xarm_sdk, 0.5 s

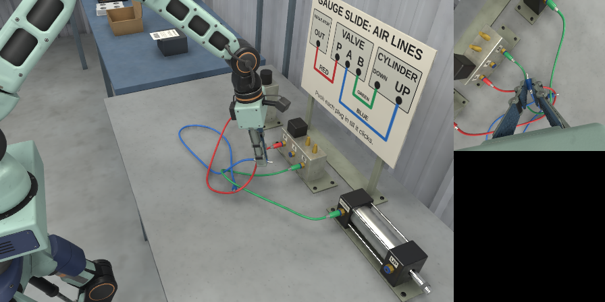R 619 10 110, 17 -11 -98, -54 -84 0, 13. Base. Camera 255 -661 760, 29 71 -64, 93 -37 0
arm.set_servo_cartesian([618.8, 9.9, 109.7, -179.9, -11.9, -32.8])
arm.set_gripper_position(79)
base.move(0.0, 0.0, 0.0)

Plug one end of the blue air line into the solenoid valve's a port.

arm.set_servo_cartesian([652.2, 45.4, 96.6, -179.6, -13.0, -12.0])
arm.set_gripper_position(0)
base.move(-0.1, 0.0, 0.0)
